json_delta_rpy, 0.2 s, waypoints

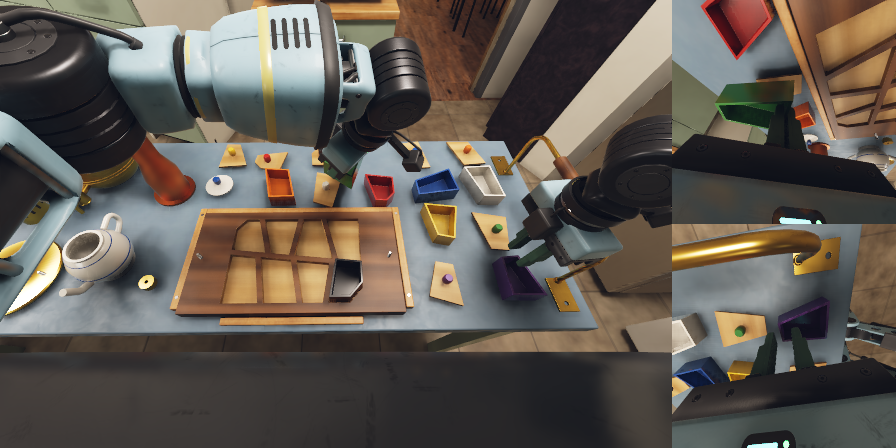R 399 -315 802, -1 1 -100, -100 -10 1, 22. L 548 0 842, 26 32 -91, -78 62 -1, 3. Base. Head 0 58. Camera 212 0 1198, 52 0 -85, 0 -100 0

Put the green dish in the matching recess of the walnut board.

{"right": {"position": {"x": 0.0, "y": 0.2, "z": 0.2}, "rotation": {"roll": -0.1, "pitch": 0.0, "yaw": 0.0}}, "left": {"position": {"x": -66.4, "y": 23.2, "z": -1.0}, "rotation": {"roll": 0.1, "pitch": 0.5, "yaw": 20.0}, "grip": 0.00}, "base": {"forward": 0.0, "left": 0.1, "turn_left": 0.0}, "head": {"pan": -0.1, "tilt": 0.0}}
